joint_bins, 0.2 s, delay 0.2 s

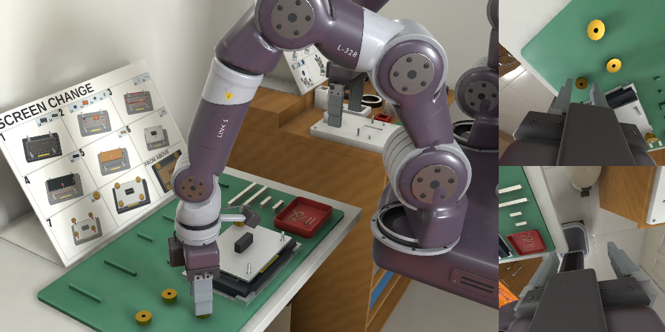R joints 0 -8 34 112 0 42 0, 346 -187 177, 0 0 -100, 0 -100 0, 94. L joints 31 18 35 106 -1 20 15, 338 360 47, 0 0 -100, 71 -70 -1, 36. Torso joints 692. Base. Camera -127 947 682, 47 -75 -47, -84 -54 1

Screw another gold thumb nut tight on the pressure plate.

128 128 128 128 128 128 128 255 128 130 129 127 128 127 128 99 128 128 128 128
